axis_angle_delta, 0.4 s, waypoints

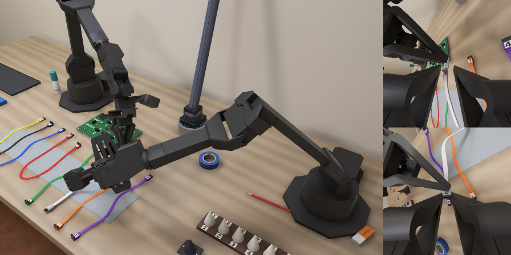R 272 -40 100, 40 39 -83, -29 -80 -52, 13. L 300 -39 92, -67 -57 -47, 12 54 -83, 20. Camera 746 527 691, -65 -47 -59, -58 82 0

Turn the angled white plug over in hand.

right position: 0.0 0.0 -0.1; rotation: -0.82 0.57 -0.03 0.2; gripper: 0.3
left position: 0.0 -0.1 0.0; gripper: 0.0
